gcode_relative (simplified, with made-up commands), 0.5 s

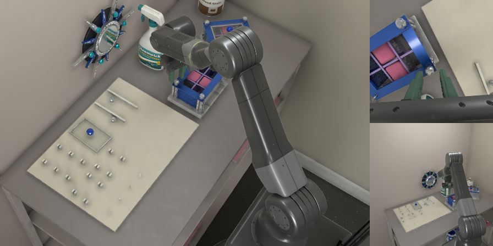R 619 -267 134, -1 0 -100, 37 93 0, 30. Base. Camera 78 642 1445, 26 -49 -83, -82 -57 8

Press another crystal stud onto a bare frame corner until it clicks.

G91 G1 X29.6 Y56.3 Z16.4 A-0.1 B0.0 C-19.1 S30.0
